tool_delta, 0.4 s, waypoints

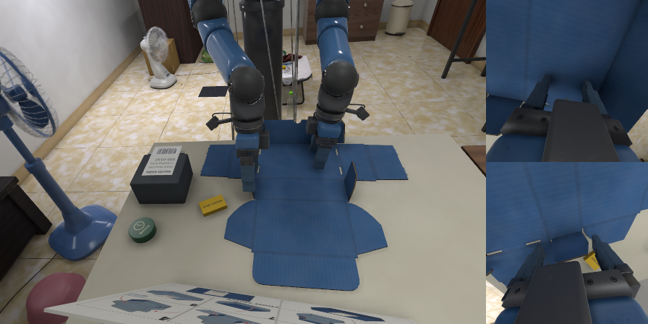R -20 482 505, -2 98 -21, -11 -21 -97, 94. L 162 507 592, -13 99 1, 6 0 100, 64. Base. Camera 1323, -5 65 75, 100 8 0

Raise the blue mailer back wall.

R500488491502499501500 L499500510500501499501
